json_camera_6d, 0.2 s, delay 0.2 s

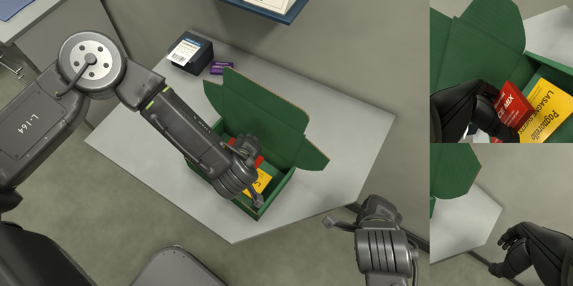R 325 161 601, 11 41 90, 63 -73 26, 35, tips 12 16 105, 17 63 105, 3 63 105, -10 64 102, -23 65 91. L 68 38 693, -21 23 95, -64 71 -31, 67, tips 12 1 105, 17 -81 107, 3 -76 105, -11 -76 102, -23 -78 91. Base. Camera 751, -8 -46 -89
{"right": {"position": [0.325, 0.161, 0.601], "rotation": [-0.769, -0.539, 0.344, 0.629, -0.734, 0.257], "gripper": 0.035, "thumb": [0.012, 0.016, 0.105], "index": [0.017, 0.063, 0.105], "middle": [0.003, 0.063, 0.105], "ring": [-0.010, 0.064, 0.102], "little": [-0.023, 0.065, 0.091]}, "left": {"position": [0.068, 0.038, 0.693], "rotation": [0.742, 0.670, 0.003, -0.637, 0.707, -0.308], "gripper": 0.067, "thumb": [0.012, 0.001, 0.105], "index": [0.017, -0.081, 0.107], "middle": [0.003, -0.076, 0.105], "ring": [-0.011, -0.076, 0.102], "little": [-0.023, -0.078, 0.091]}, "base": [0.000, 0.000, 0.000]}

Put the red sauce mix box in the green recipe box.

{"right": {"position": [0.325, 0.161, 0.601], "rotation": [-0.769, -0.539, 0.346, 0.629, -0.733, 0.257], "gripper": 0.035, "thumb": [0.013, 0.016, 0.105], "index": [0.017, 0.063, 0.105], "middle": [0.003, 0.063, 0.105], "ring": [-0.010, 0.063, 0.102], "little": [-0.023, 0.065, 0.091]}, "left": {"position": [0.067, 0.048, 0.716], "rotation": [0.742, 0.671, 0.003, -0.638, 0.706, -0.307], "gripper": 0.052, "thumb": [0.011, -0.018, 0.106], "index": [0.017, -0.077, 0.108], "middle": [0.003, -0.069, 0.104], "ring": [-0.011, -0.073, 0.102], "little": [-0.023, -0.078, 0.091]}, "base": [0.000, 0.000, 0.000]}
